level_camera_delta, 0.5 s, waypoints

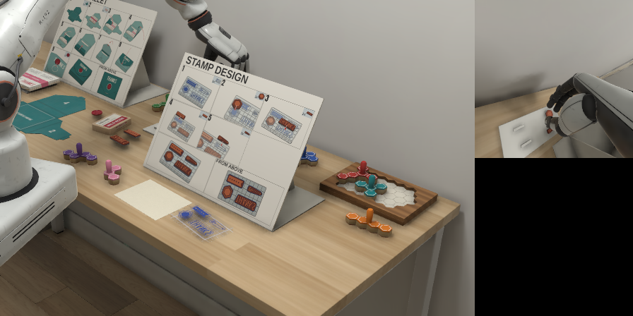R -26 683 1734, -12 99 0, 99 12 -5, 20, tips 21 46 176, 34 87 178, 9 87 178, -14 57 94, -30 56 84. Base. Camera 802, 1 46 89, 100 -2 0

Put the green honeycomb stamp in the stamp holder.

R349505631499473506499t500500500i499500500m500499500r500500500l500500500
